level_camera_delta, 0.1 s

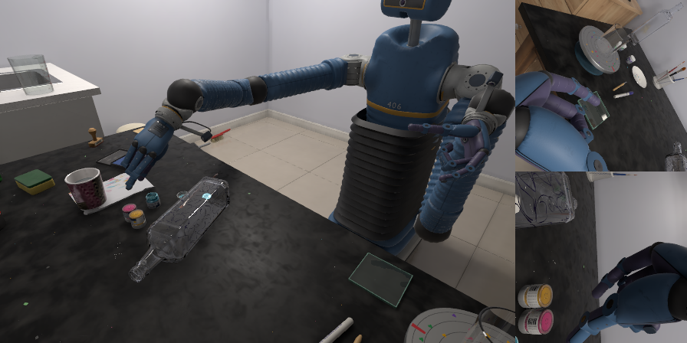R -293 348 563, -57 81 -15, -3 -20 -98, 29, tips 16 9 144, 15 72 143, 6 35 80, -9 31 70. L 357 266 532, -99 12 -12, -16 -43 89, 85, tips 15 27 139, 15 -111 142, 6 -34 80, -9 -32 71. Camera 459, -1 50 86, 100 1 0

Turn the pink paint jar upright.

R490523500506500502498t500501500m500499500r500500500 L500499500500500500501t500500500i500500500m500500500r500501501
